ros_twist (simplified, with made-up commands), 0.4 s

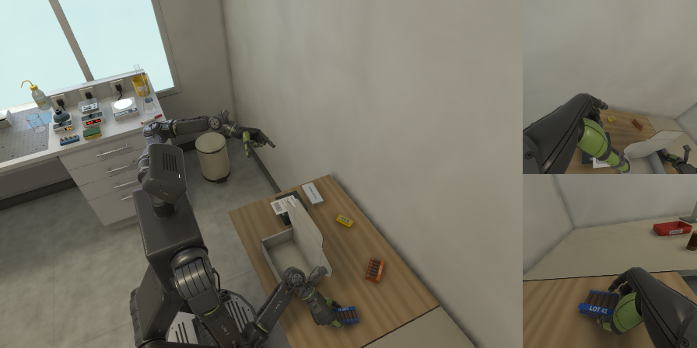R 462 -387 901, 67 -18 -72, -25 -97 0, 31, tips 15 16 125, 15 79 125, 6 45 62, -10 43 56, -22 42 51. L 443 233 1199, 8 -90 -42, -100 -9 1, 71, tips 15 12 123, 15 -104 124, 6 -44 74, -10 -40 66, -22 -39 59. Base. Camera 78 -734 2106, 24 66 -71, 92 -40 -5

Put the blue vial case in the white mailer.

right_twist: {linear: {x: -0.022, y: -0.018, z: 0.033}, angular: {x: 0.04, y: 0.08, z: 0.65}}
right_gripper: {position: 0.016}
right_thumb: {thumb_x: 0.000, thumb_y: 0.000, thumb_z: 0.000}
right_index: {index_x: 0.000, index_y: 0.000, index_z: 0.000}
right_middle: {middle_x: 0.000, middle_y: 0.000, middle_z: 0.000}
right_ring: {ring_x: 0.000, ring_y: 0.000, ring_z: 0.000}
right_little: {little_x: 0.000, little_y: 0.000, little_z: 0.000}
left_twist: {linear: {x: 0.000, y: -0.001, z: 0.000}, angular: {x: 0.00, y: 0.00, z: 0.00}}
left_gripper: {position: 0.071}
left_thumb: {thumb_x: 0.000, thumb_y: 0.000, thumb_z: 0.000}
left_index: {index_x: 0.000, index_y: 0.000, index_z: 0.000}
left_middle: {middle_x: 0.000, middle_y: 0.000, middle_z: 0.000}
left_ring: {ring_x: 0.000, ring_y: 0.000, ring_z: 0.000}
left_little: {little_x: 0.000, little_y: 0.000, little_z: 0.000}
cmd_vel: {linear: {x: 0.000, y: 0.000}, angular: {z: 0.000}}
